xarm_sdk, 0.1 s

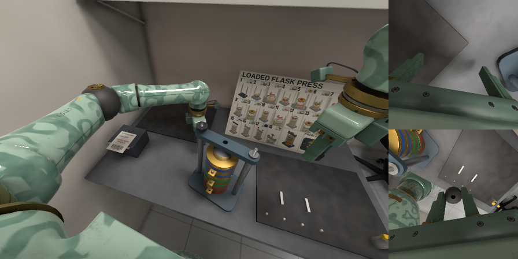R 400 -137 285, 0 -1 -100, 77 -64 1, 31. L 542 193 63, 0 2 -100, -83 -55 -1, 110. Base. Camera 133 31 538, 64 27 -72, 39 -92 0
right.set_servo_cartesian([400.2, -137.2, 284.7, 179.4, 0.4, 50.2])
right.set_gripper_position(239)
left.set_servo_cartesian([542.1, 192.6, 63.1, -179.2, 0.9, -56.5])
left.set_gripper_position(849)
base.move(0.0, 0.0, 0.0)

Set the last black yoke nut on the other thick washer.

right.set_servo_cartesian([385.0, -88.8, 308.4, 179.8, 0.1, 59.8])
right.set_gripper_position(162)
left.set_servo_cartesian([542.1, 192.8, 63.1, -179.2, 0.8, -56.5])
base.move(0.0, -0.2, 0.0)
